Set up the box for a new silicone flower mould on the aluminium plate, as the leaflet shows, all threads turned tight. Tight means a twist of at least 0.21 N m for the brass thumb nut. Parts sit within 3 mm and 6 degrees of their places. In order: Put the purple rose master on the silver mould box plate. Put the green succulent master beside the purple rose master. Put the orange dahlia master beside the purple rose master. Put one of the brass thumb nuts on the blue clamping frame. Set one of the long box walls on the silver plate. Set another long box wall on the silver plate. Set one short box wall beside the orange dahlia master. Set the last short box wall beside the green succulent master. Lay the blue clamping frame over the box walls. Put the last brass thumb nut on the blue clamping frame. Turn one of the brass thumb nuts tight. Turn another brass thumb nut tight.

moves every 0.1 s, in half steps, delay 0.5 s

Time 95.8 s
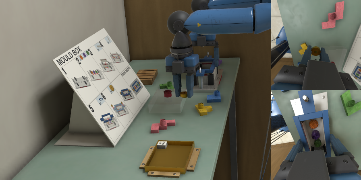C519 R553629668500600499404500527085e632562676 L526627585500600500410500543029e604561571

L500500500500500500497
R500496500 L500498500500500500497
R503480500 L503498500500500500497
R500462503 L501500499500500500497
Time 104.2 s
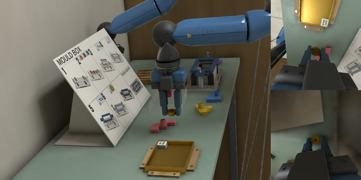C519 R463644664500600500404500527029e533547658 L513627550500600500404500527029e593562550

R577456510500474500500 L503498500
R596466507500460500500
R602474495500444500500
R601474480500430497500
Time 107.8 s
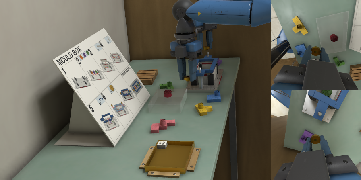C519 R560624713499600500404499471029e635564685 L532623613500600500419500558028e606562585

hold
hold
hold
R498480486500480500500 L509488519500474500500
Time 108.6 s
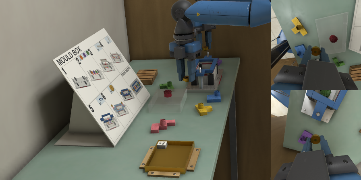C519 R559624713500600500404500471029e634564685 L531624612500600500419500558028e606562585

R498500450497426500500 L534472566501420499500
R498522466497440500500 L534484566501420499500
R498534480500456500500 L533498562500422500500
R499522490500476500500 L527518546500440500500
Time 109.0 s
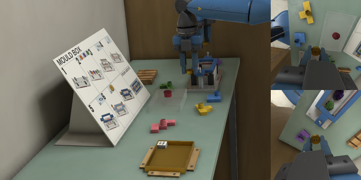C519 R559615705500600500421500439029e636564685 L535618622500600500402500520028e607562586

R502506496 L516532529503460500500
L509526513503480500500
hold
L500500500500500500500
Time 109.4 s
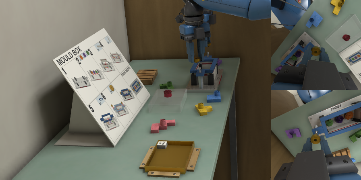C519 R559617695500600500460500409029e638564685 L543614636500600500408500461028e608562589

hold
R499500501
R500506500 L499504501
R500510500 L497510500
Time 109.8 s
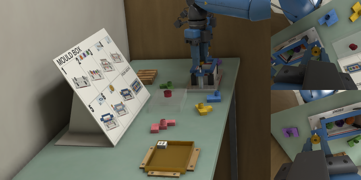C519 R559619695500600500466500406029e638564685 L546619642500600500421500439028e608561591

R500508500
L500502500
hold
hold
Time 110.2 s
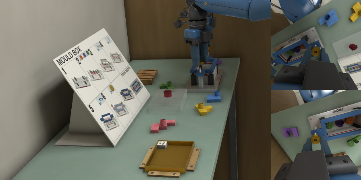C519 R558619695500600500466500406029e638564685 L546619642500600500421500439028e608561591

hold
hold
hold
L501498501
hold
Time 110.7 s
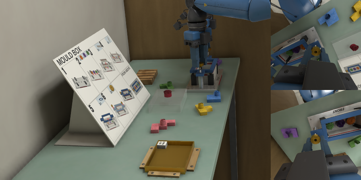C519 R558620695500600500466500406029e638564685 L546620642500600500421500439028e608561591

hold
L500500500
hold
R501500499
R501500499500498500500 L499502499
R503502500 L500506497
R503506500 L501508499
R500512500 L500510500
R500516500 L500514500
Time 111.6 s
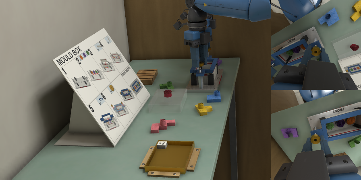C519 R558620695500600500466500406029e638564685 L546620642500600500421500439028e608561591

R500516500 L500516500
R500514500 L500514500
R500510500 L500510500
hold
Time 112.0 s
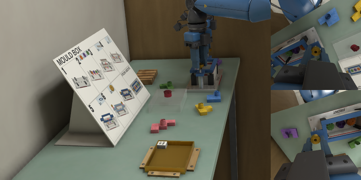C519 R559621695500600500467500406029e638564685 L546622642500600500421500439028e608561591

hold
R503502503500550500500 L499504499499548499500
R504502504500600500500 L499504499499598499500
R507502505500618500500 L499504499499618501500
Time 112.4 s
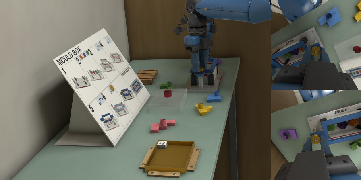C519 R559625695500600500466500406029e638564685 L546625642500600500421500439028e608561591

R507502505500618500500 L499502499500620500500
R507502502500620500500 L499502499500620500500
R508502500500620500500 L497502497500618500500
R507502499499618499500 L496502498500618500500
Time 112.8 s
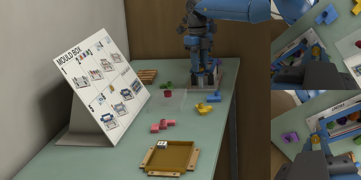C519 R559625695500600500444500417029e638564685 L546625642500600500408501460027e607561592

R509502497499618499500 L496502498500620500500
R507502496500618500500 L496502498500620500500
R506502495499618499500 L494502500500620500500
R505502493499618499500 L496502501500620500500
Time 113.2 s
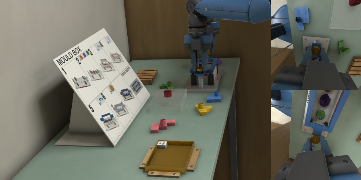C519 R560625696499600500400499492029e639564684 L546625642500600500412500547027e607561592

R505502493499618499500 L496502501501620501500
R502502493499618499500 L496502501501620501500
R500502492499618499500 L496502501500618500500
R499502493499620499500 L497502503500620500500
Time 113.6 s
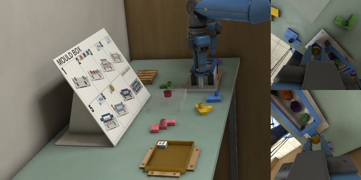C519 R562625695499600500432500573029e641563684 L546625642500600500481500598027e607561592

R497502494499620499500 L496502504500620500500
R496502496500618500500 L497502503500620500500
R496502496499618501500 L497502503501620499500
R494502497497618500500 L498502504501620499500
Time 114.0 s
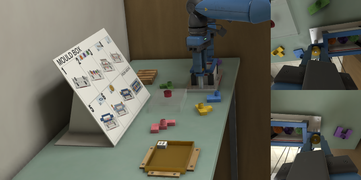C519 R562625694500600500514500599029e642563684 L546625642500600500565500576027e608561591

R493502498499618499500 L498502504500620500500
R494502500500618500500 L500502503500620500500
R494502503500618500500 L500502503501620499500
R496502504500618500500 L500500503501618499500
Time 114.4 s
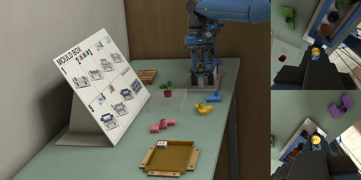C519 R561625692500600501586500550029e641563684 L546625642500600500600500497027e607561592

R496502504500618500500 L500500503500618500500
R497500506500618500500 L501500501500620500500
R498502507500610500510 L501500501501612499511
R500502503500570500509 L501500501500568500500
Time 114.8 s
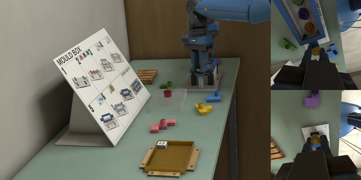C519 R560625692500600500593500464029e640564685 L546625642500600500559500420027e607561592

R501502501 L500500500500524500500
hold
R501502499500500500500 L500500500
hold
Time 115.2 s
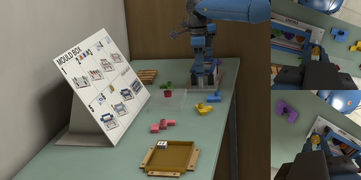C519 R559625693500600500531500405029e638564685 L546625642500600500475500403027e607561592

hold
hold
R503498503500450500500 L500498500500450500500
R507498502500400500500 L500498500500400500500
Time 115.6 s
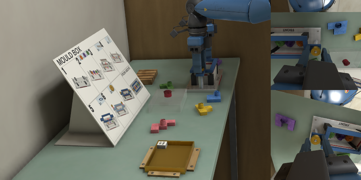C519 R559626694500600500511500401038e638564685 L546625642500600500456500410038e607561592

R508498500500384500500 L500498500500384500500
R508498500500382500500 L500500500500382500500
R506500500500382500500 L500500500500382500500
R503500500500380500500 L500500500500382500500
R500500500500382500500 L500498500500382500500
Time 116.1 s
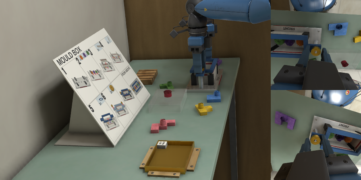C519 R559625694500600500526500403038e638564685 L546625642500600500470500405038e607561592

R499500501500382500500 L500500500500382500500
R500500500500382500500 L500500500500380500500
R500498500500382500500 L500500500500380500500
R500498500500382500500 L501500499500382500500
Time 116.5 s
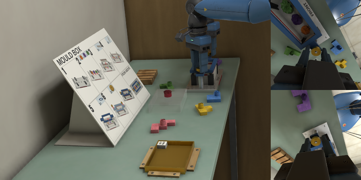C519 R561625694500600500591500459038e640564684 L546625642500600500555500417038e607561592

R500500500500382500500 L501500499500382500500
R500500500500380500500 L500498500500382500500
R500500500500380500500 L500498500500382500500
R500500500500382500500 L500500500500382500500
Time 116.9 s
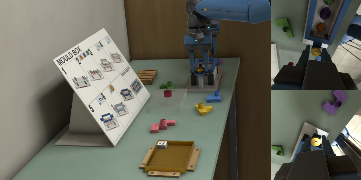C519 R561625694500600500589500546038e640564684 L546625642500600500600500492038e607561592

R500500500501382499500 L500500500500382500500
R500498500501382499500 L500500500500382500500
R501498499500382500500 L500500500500382500500
R501500499499382501500 L500500500500382500500
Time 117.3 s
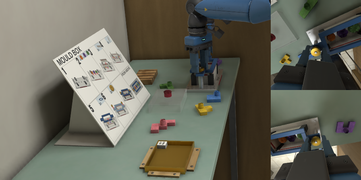C519 R561625694500600500519500598038e640564684 L546625642500600500569500573038e608561591

R500500500500382500500 L500498500500382500500
R500500500500382500500 L500498500500380500500
R500500500500380500500 L500500500500380500500
R500500500500382500500 L500500500500382500500
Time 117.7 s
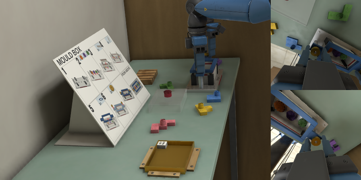C519 R560625694500600500435500576038e640564685 L546625642500600500486500599038e607561592

R500500500500390500462 L500500500501390501462
R500500500500430500500 L500500500501432501500
L501500499500476500500
hold
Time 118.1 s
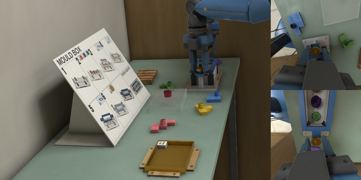C519 R560625694500600500400500497038e640564685 L546625642500600500414500551038e607561592

hold
hold
hold
hold
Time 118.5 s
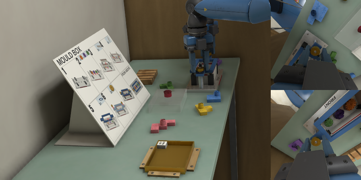C519 R560625694500600500429500430038e640564685 L546625642500600500402500480038e607561591

R500498500500550500500 L499500501500550500500
R500500500500600500500 L499500501500600500500
R500500500500616500500 L499500501500618500500
R500500500500618500500 L499500501500620500500
R500500500500618500500 L499500501500620500500
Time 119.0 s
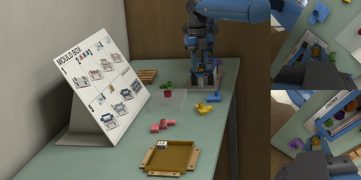C519 R560625694500600500430500429029e640564685 L546625642500600500403500478028e607561591

R500500500500618500500 L499500501500620500500
R500500500500618500500 L499500501500620500500
R501500499500618500500 L499500501500620500500
R501500499500618500500 L499500501500620500500
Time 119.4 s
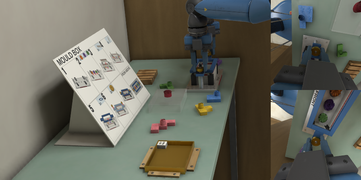C519 R560625694500600500402500480029e640564685 L546625642500600500406500535028e607561592

R501498499500618500500 L499500501500620500500
R501498499500620500500 L499500501500620500500
R501498499500618500500 L499500501500620500500
R501500499500618500500 L499500501503620500500
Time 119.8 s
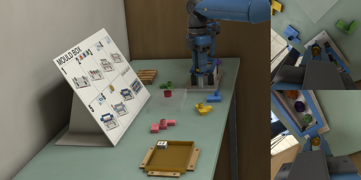C519 R560625694500600500423500564029e640564684 L546625642500600500469500595028e607561592

R501500499500618500500 L499500501503620500500
R501500499499618499500 L499500501500620500500
R501500499499620499500 L499500501500620500500
R501500499500618500500 L499500501500620500500
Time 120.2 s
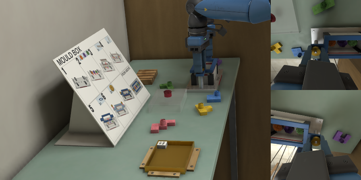C519 R560625694500600500503500600029e640564684 L546625642500600499555500583028e607561592

R501500499500618500500 L499500501500620500500
R501500499499620499500 L499500501500620500500
R501500499499618499500 L499500501500620500500
R501500499500618500500 L499500501500620500500
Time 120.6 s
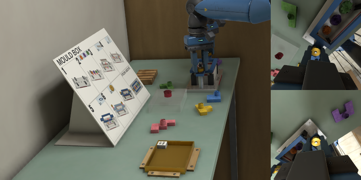C519 R560625694500600500580500560029e640564684 L546625642500600500600500508028e607561592

R501500499500620500500 L499500501500622500500
R501500499500618500500 L499500501500620500500
R501500499500610500510 L499500501500612500510
R500500500500568500509 L499500501501570501500
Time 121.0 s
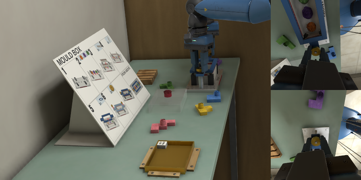C519 R560625694500600500597500474029e640564685 L546625642500600500569500427028e607561592

R500498500500524500500 L499500501501526501500
hold
R500500500
hold
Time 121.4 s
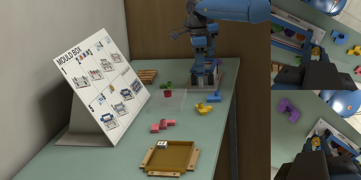C519 R560625694500600500540500409029e640564685 L546625642500600499486499401028e607561592

hold
hold
R500498500500450500500 L500498500500450500500
R500498500500400500500 L500498500501400499500
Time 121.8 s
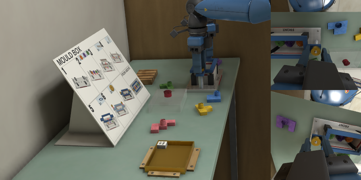C519 R560625694500600500511500401038e640564684 L546625642500600500456500410038e607561592

R500500500500384500500 L500500500500384500500
R501500499500382500500 L500500500500382500500
R501500499500382500500 L500500500500382500500
R500500500500382500500 L501500499500382500500
R500500500500380500500 L501500499500380500500
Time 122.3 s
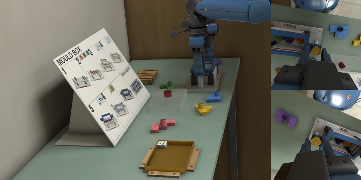C519 R560625694500600500536500407038e640564684 L546625642500600500480500402038e607561592

R500498500500380500500 L500498500500380500500
R500498500500382500500 L500498500500382500500
R500500500500382500500 L500500500500382500500
R500500500500382500500 L500500500500382500500
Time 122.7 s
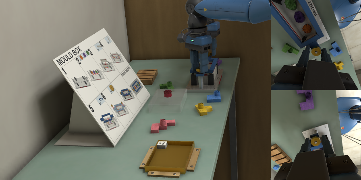C519 R561625694500600500595500469038e640564684 L546625642500600500564500423038e607561592

R500500500500382500500 L500500500500382500500
R500500500500382500500 L500500500500382500500
R500500500500382500500 L500500500500382500500
R500498500501382499500 L500498500500382500500
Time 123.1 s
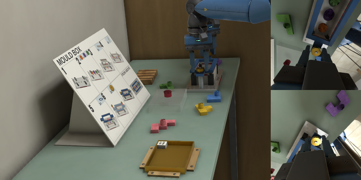C519 R561625694500600500583500556038e640564684 L546625642500600500600500502038e607561592

R500498500500382500500 L500498500500382500500
R500500500500382500500 L500500500500382500500
R501500501500382500500 L500500500500382500500
R501500499500382500500 L500500500500382500500
